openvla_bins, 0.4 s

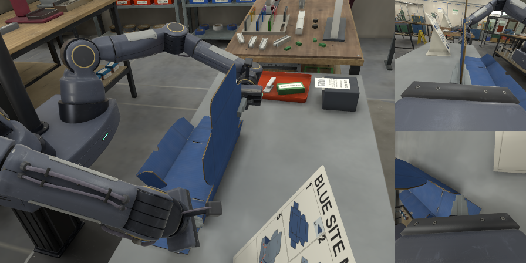R -1 201 696, 35 33 88, 20 89 -41, 0. L 116 -56 918, -30 62 -73, -95 -10 30, 2. Base. Camera 618, -9 -82 -57

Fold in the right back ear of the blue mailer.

160 121 142 140 131 122 0 128 128 128 128 128 128 0 128 128 128
